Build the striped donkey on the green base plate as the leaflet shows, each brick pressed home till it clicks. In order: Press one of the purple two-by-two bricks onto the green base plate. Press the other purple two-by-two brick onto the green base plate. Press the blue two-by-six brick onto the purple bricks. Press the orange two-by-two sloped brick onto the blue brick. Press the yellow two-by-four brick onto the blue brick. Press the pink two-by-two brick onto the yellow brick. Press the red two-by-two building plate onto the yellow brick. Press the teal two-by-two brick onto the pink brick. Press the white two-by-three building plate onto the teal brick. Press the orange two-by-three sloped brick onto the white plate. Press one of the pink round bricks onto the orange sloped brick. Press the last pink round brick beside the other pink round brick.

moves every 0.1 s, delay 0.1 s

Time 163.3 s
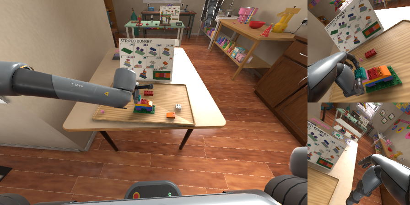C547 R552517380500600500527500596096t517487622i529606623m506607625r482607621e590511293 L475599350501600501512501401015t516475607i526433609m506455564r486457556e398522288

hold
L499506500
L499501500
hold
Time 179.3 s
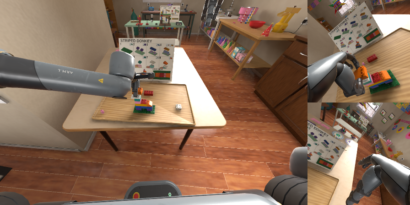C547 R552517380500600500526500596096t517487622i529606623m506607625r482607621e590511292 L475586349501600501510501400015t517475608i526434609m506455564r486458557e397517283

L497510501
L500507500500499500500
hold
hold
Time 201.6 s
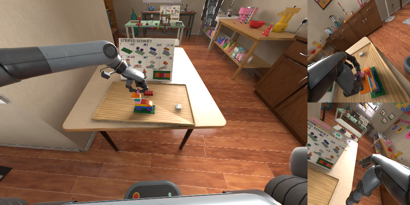C547 R552517380500600500526500596096t517487622i529606623m506607625r482607621e590511292 L479587349503600499401503489004t517469607i525443608m506455563r487458557e393528285

L499499500500500499500
L500500499
L500502499
L500504500
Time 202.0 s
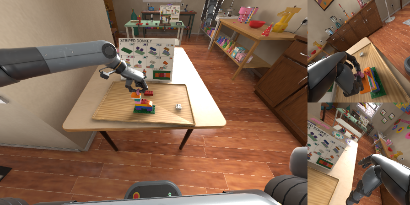C547 R552517380500600500527500596096t517487622i529606623m506607625r482607621e590511292 L479587349504600500401504489003t517469607i525443608m506455563r487458557e393528284

hold
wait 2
L500503500
L500504500
L500505500
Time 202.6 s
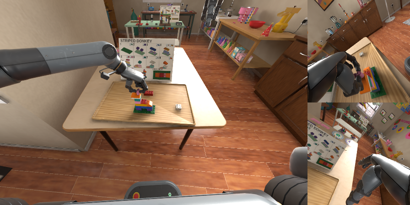C547 R552517380500600500526500596096t517487622i529606623m506607625r482607621e590511292 L479587349504600500401504489004t517469607i525443608m506455563r487458557e393528285

L500505500
L500505500
L500506500
hold
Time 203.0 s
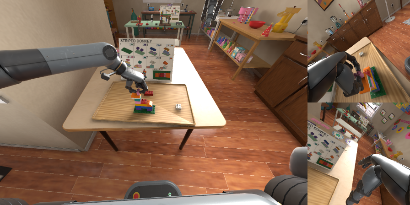C547 R552517380500600500526500596096t517487622i529606623m506607625r482607621e590511292 L479588349504600500401504489004t517469606i525443608m506455563r487458557e393529285

hold
L499503500
L499501500
hold
hold
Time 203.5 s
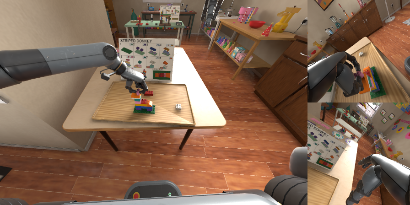C547 R552517380500600500527500596096t517487622i529606623m506607625r482607621e590511292 L479588349504600500401504489004t517469607i525443608m506455563r487458557e393528285

hold
Lt501497499i500503499
L500501500t500501500i500501500
Li500499500
Lt500502500i500498500
Lt500502500i500497500
Lt500503500i500497500
Lt500508502i501490501m500501504r500501503
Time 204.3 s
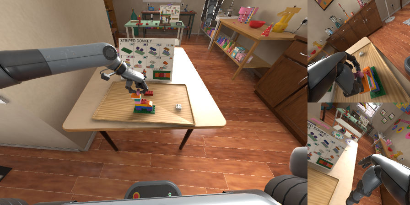C547 R552517380500600500526500596096t517487622i529606623m506607625r482607621e590511292 L479588349504600499401503489008t516472607i525440608m506455563r487458557e393529285

Lt500512501i501485501m500500506r500502506
Lt501514506i502482505m500500506r500502507
Lt500517512i501481512m500500506r500501506
Lt500518515i501485515m500500505r500500504
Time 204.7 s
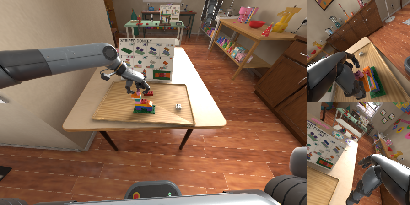C547 R552517380500600500526500596096t517487622i529606623m506607625r482607621e590511292 L479588349504600499401504489033t517487613i527420614m506455570r487460564e393529285

Lt500514510i501487510m500501505
Li501492504
hold
hold
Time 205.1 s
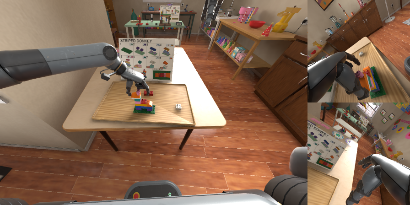C547 R552517380500600500526500596096t517487622i529606623m506607625r482607621e590511292 L479588349504600499401504489053t517501623i528406624m506457575r487460566e393529285

Lt500501500
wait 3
Lm500499500
hold
L500499499
L500494499
L500485500
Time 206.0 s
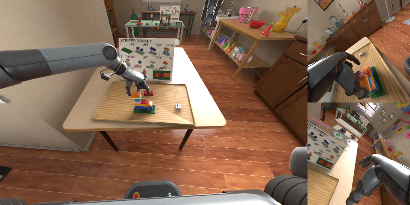C547 R552517380500600500526500596096t517487622i529606623m506607625r482607621e590511292 L479588349504600499401504489054t517502623i528406625m506456575r487460566e393528285

L497474499m500501500e499490495
L491463497e496487490
L480462494e491488484
L466470490e484492476
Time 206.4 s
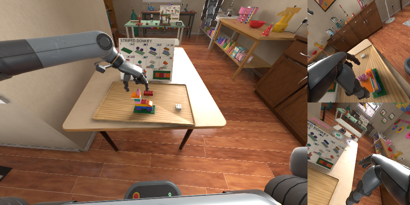C547 R552517380500600500526500596096t517487622i529606623m506607625r482607621e590511292 L477578348504600500401504489054t517502623i528406625m506456575r487460566e392525282

L455480487e480496470
L451488486e480499468
L454493487e483500471
L462496489
